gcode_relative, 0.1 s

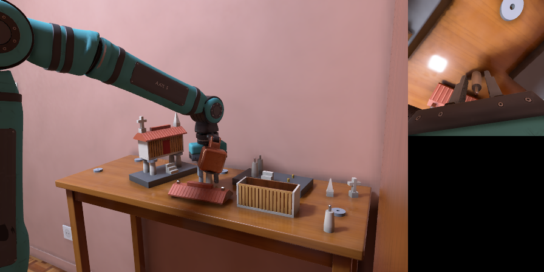R 527 352 19, 0 0 -100, 99 17 0, 38. Camera 448 -567 349, 7 98 -20, 100 -8 -4

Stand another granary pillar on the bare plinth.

G91 G1 X-0.3 Y0.7 Z0.4 A0.0 B0.0 C0.0 S0.0
